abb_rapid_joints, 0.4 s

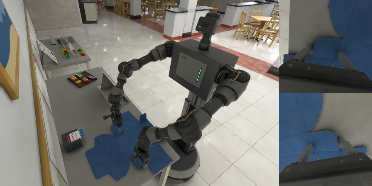R joints 72 18 -114 61 -50 -4 -46, 592 -207 800, 10 6 -99, 4 -100 -5, 90. L joints 72 9 -117 62 -50 -6 -31, 578 125 800, 11 -5 -99, 4 -100 5, 90. Torso joints 859. Base. Camera 866 530 1764, -44 -66 -62, -84 54 3
T_ROB_R: MoveAbsJ [71.7,17.6,-114.2,61.0,-49.7,-3.6,-45.6], vmax, fine, tool0;
T_ROB_R: g_MoveTo 89.7;
T_ROB_L: MoveAbsJ [72.3,8.5,-117.2,61.5,-50.2,-5.7,-31.4], vmax, fine, tool0;
T_ROB_L: g_MoveTo 89.9;
Set_torso [858.6];
Set_base [0.0,0.0,0.0];

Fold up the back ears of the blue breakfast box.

T_ROB_R: MoveAbsJ [72.5,16.9,-114.0,62.3,-50.6,-4.1,-44.1], vmax, fine, tool0;
T_ROB_L: MoveAbsJ [71.6,7.1,-117.2,59.5,-50.0,-5.4,-31.6], vmax, fine, tool0;
T_ROB_L: g_MoveTo 90.5;
